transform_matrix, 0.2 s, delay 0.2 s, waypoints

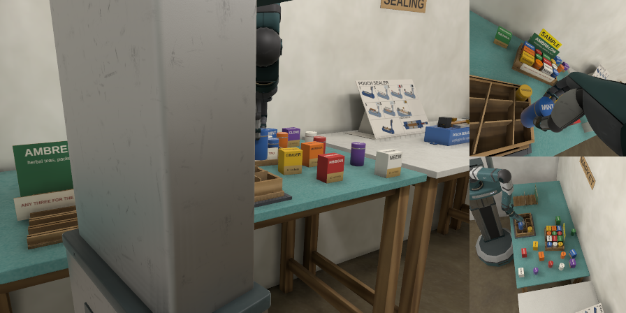R 352 277 168, 6 6 -100, 76 65 8, 40, tips 15 19 124, 21 74 125, 4 75 125. Base. Camera -257 -324 322, 64 73 -25, 75 -66 0
matrix: -0.649 0.759 0.056 0.352 0.761 0.646 0.063 0.277 0.011 0.083 -0.996 0.168; gripper: 0.040; thumb: 0.015 0.019 0.124; index: 0.021 0.074 0.125; middle: 0.004 0.075 0.125
base: 0.000 0.000 0.000

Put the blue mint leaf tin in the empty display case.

matrix: -0.644 0.763 0.059 0.353 0.765 0.641 0.065 0.273 0.011 0.087 -0.996 0.163; gripper: 0.025; thumb: 0.015 0.026 0.123; index: 0.021 0.070 0.125; middle: 0.004 0.073 0.125
base: 0.000 0.000 -0.001
